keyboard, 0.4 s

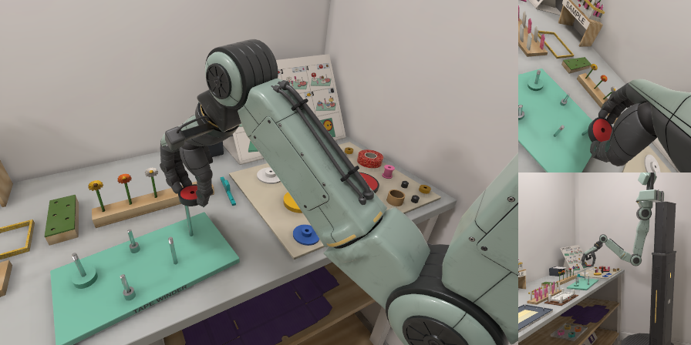R -123 325 444, 0 100 1, -72 -1 70, 44, tips 20 25 148, 31 88 150, 8 89 149, -13 51 68. Base. Camera 483, 0 54 84, 100 0 0

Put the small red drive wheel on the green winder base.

> a34 f35 s43 q4 x15
